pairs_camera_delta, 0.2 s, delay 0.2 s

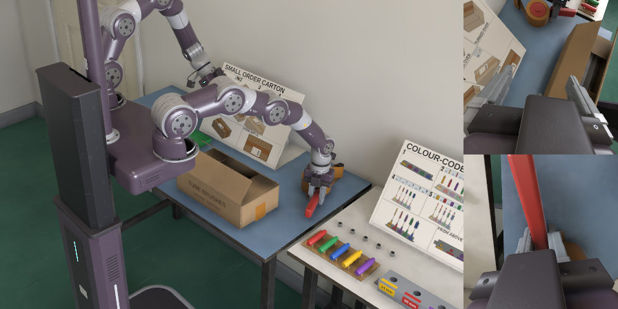R 294 152 2049, -1 85 53, -91 -22 34, 26. L -11 -186 2109, 57 81 12, -51 46 -73, 94. Base. Camera 2014, 0 -84 -54

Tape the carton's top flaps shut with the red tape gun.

R: position x=+1 y=-37 z=-23 grip=-26 | L: position x=-3 y=+2 z=+5 rotation rx=+0.1 ry=+0.0 rz=+0.0 | base forward=+0 left=+0 turn_left=+0.0
